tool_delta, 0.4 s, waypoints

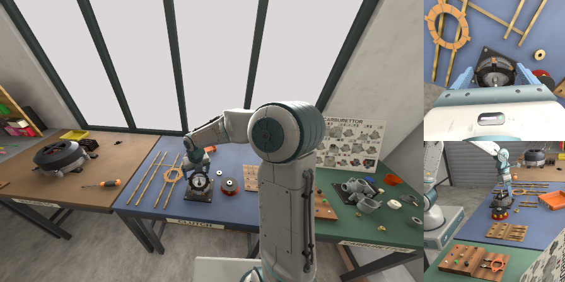R -74 544 459, -4 99 10, 92 0 39, 98. Base. Camera 619, 0 60 80, 100 0 0

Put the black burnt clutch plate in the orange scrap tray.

R506500516500488500499 B500500500
